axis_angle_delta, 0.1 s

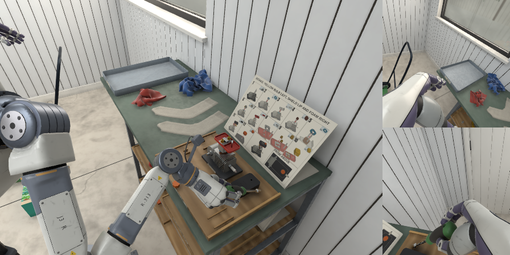R 219 -652 150, 53 -55 -65, -72 -69 0, 26, tips 15 26 124, 23 67 125, 6 68 125, -10 43 56, -22 42 51. L 518 273 437, 25 -72 -64, -91 -41 11, 96, tips 15 12 123, 21 -106 124, 4 -106 125, -13 -107 122, -28 -104 102. Camera -219 -630 739, 75 18 -63, 23 -97 0

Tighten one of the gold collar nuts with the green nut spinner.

right position: 0.6 -0.6 0.7; rotation: 0.58 0.78 0.23 4.4; gripper: 1.1; thumb: 0.1 1.8 -0.4; index: -0.1 -0.8 -0.2; middle: 0.0 -1.0 -0.3; ring: 0.0 0.0 0.0; little: 0.0 0.0 0.0
left position: 0.0 0.0 0.0
